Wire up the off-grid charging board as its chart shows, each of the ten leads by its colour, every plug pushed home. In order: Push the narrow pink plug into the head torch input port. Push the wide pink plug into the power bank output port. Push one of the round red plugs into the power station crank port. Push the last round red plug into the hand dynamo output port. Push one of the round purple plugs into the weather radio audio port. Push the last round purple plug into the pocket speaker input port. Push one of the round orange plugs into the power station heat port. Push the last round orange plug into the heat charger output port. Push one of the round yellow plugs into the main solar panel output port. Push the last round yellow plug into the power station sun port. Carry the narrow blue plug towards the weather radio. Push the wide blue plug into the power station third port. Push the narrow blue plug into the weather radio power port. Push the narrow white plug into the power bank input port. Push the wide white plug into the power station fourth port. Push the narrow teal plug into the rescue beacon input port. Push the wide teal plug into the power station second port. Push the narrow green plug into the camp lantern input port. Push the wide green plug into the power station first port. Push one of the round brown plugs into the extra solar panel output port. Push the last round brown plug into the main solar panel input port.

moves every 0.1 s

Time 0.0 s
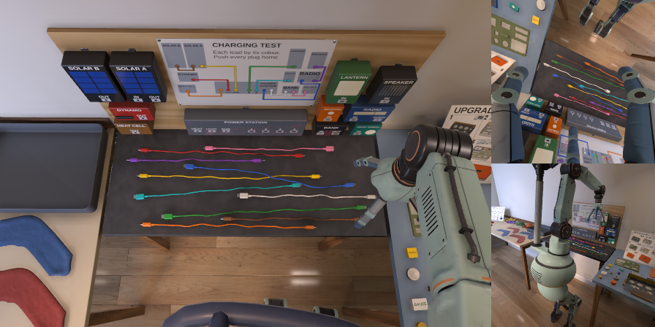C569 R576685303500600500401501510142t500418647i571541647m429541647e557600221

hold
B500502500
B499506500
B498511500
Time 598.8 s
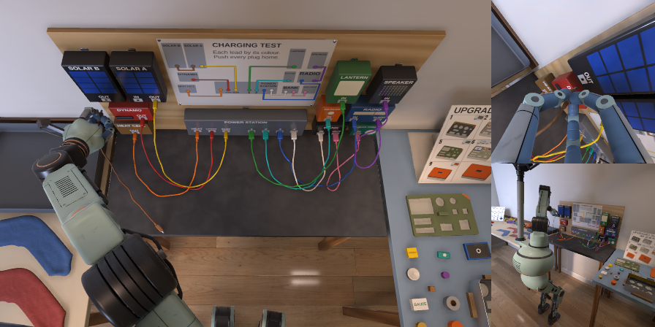C569 R404705363500556583587459528002t500488646i502501642m489507646e459631256

R500503516t499511494m511486491
R500503510t499511494
R500501505t499511494m511487491
R500500502
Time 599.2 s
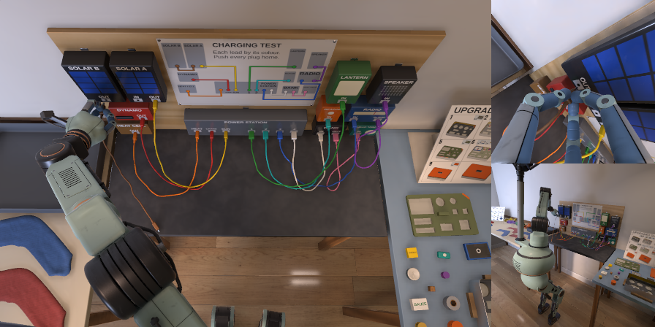C569 R405706368501556583587459527004t500488646i504502643m489507646e458634259

R500500501t499511494i499500499
hold
hold
hold
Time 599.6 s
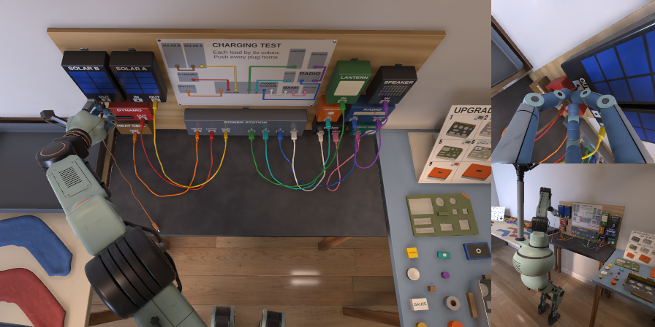C569 R405706369501556583587459527004t500488645i504502643m489507646e458634259

R500500502502500500500
R499501504503500500500
R500502504
R502502504501500500500
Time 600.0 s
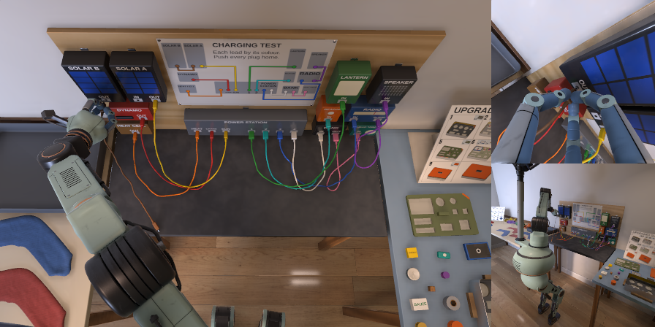C569 R405707370501553585587458526004t500488645i504502643m489507646e458635260

R503502503
R502503503
R500502503
R499500504
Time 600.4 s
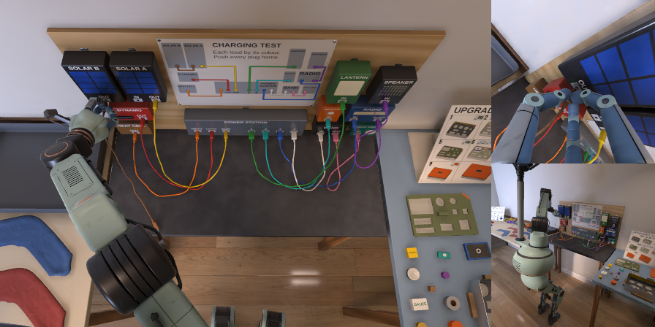C569 R405707371501553585587458526004t500488645i504502643m489507646e458636260

R500500505t499512494i499499500m511486491
R500500505t499513493i497498498m513485490
Rt499514492i495496497m515484488
Rt499514492
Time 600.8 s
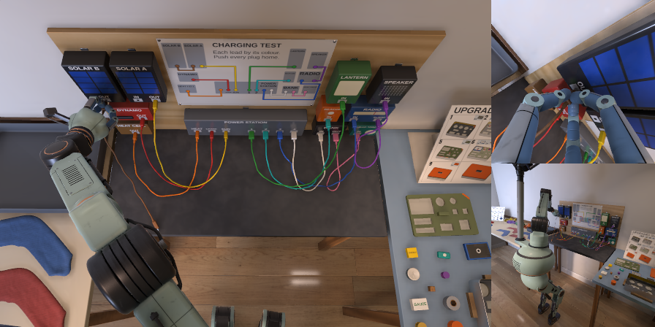C569 R405707372501553585587458526003t500488645i503501642m489507645e458637261

Rt499513493m514484489
Rt499513493
Rt499514493
Rt499514492
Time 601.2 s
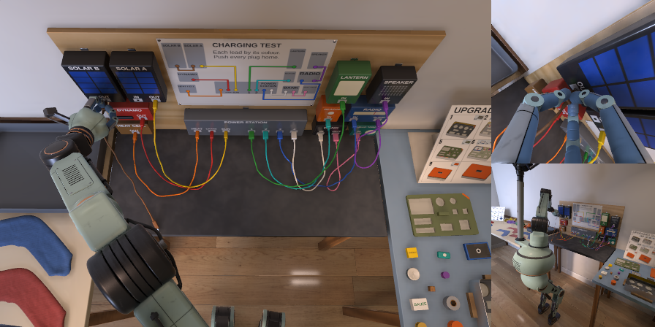C569 R405707372501553585587458526003t500488645i503501642m489507645e458637261

Rt499514492
R501502505501498500500t498518489i493495494m519482484
R503502508503494500500t498519489i492495494m520482484
R501502509503498500500t498519489
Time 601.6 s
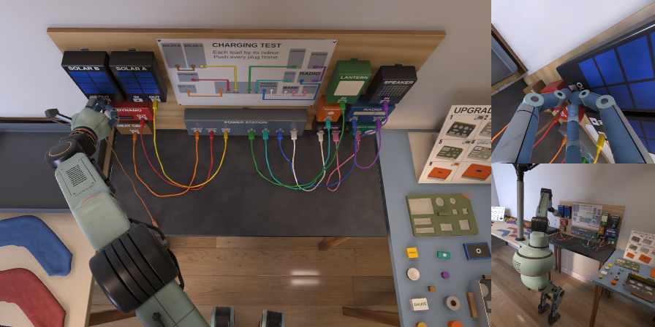C569 R405707373497551586586457528002t500488645i502501642m489506645e459636261

R498502508502509500500t498517490m519482485
R497503508502508500500t498517490
R501504507503497500500t498517490
R503502507501494500500t498518489i493495495
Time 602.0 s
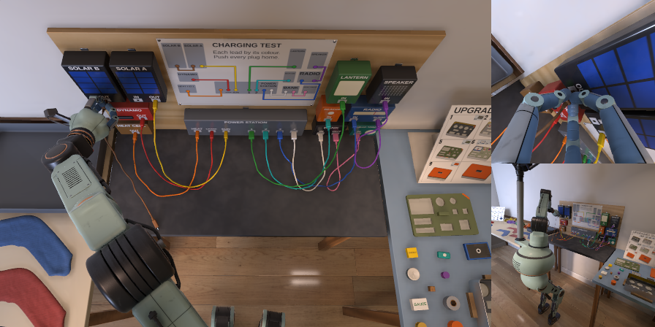C569 R405707373500549587587456524002t500488645i502501642m489506645e457638261

R501501508496501500500t498517490
R499501506496504500500t498518490
R499502505500501500500t498519489i494496496
R500502505502498500500t498519489
